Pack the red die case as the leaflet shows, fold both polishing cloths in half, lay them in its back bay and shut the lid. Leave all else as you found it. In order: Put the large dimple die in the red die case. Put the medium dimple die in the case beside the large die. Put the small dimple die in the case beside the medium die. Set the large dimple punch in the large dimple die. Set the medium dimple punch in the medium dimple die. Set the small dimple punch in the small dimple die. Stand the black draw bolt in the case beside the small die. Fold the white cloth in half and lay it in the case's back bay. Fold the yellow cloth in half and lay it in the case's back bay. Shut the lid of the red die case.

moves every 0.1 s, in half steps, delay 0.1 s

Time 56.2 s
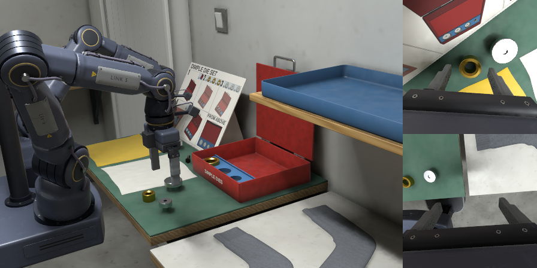C519 R471626540500600500547500412110e409541500 L461659713500600500478500402070e399559686

L498518499503500499460
L498506499500500500460
hold
hold
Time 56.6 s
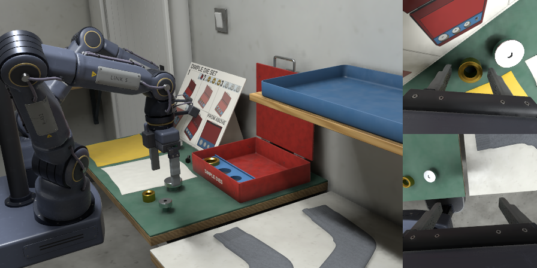C519 R471626540500600500547500412110e409541500 L461663713500600501479501402062e401561686

L500498500500500500460
L500498500500500500460
L500498500500500500490
L498498499501500498490
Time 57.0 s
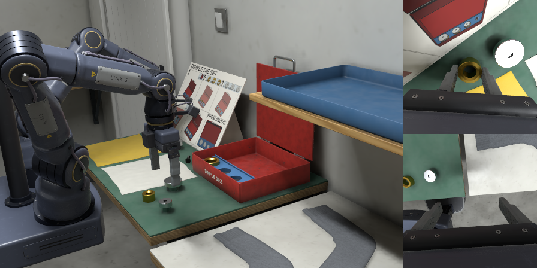C519 R471626540500600500547500412110e409541500 L461663713500600500478500402044e401561686

L498498499501500498490
hold
hold
L498478499
L498452499
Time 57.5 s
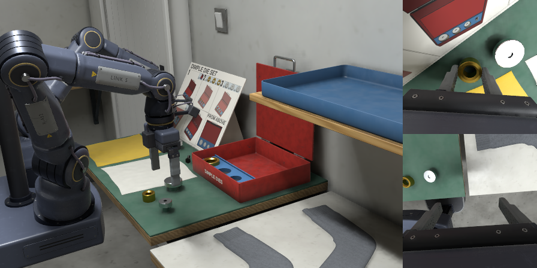C519 R471626540500600500547500412110e409541500 L461663713501600501478501402044e400561686

L498424499
L499404497
L506398485
L514408469
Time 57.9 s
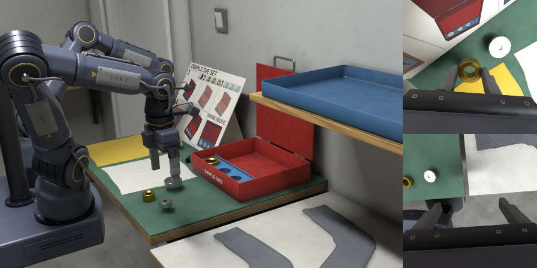C519 R471626540500600500547500412110e409541500 L461647713501600501478501402044e396555683

L528432442500498500500
L537460420500496500500
L543484410499494502500
L544496408500494500500
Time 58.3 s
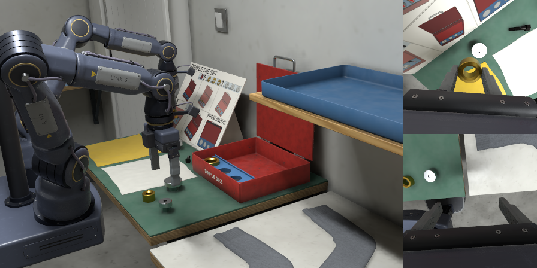C519 R471626540500600500547500412110e409541500 L467633701501600501480501402044e396550677

L545498406500496500500
L545496402498496499500
L543498405498496499500
L546498404500494500500
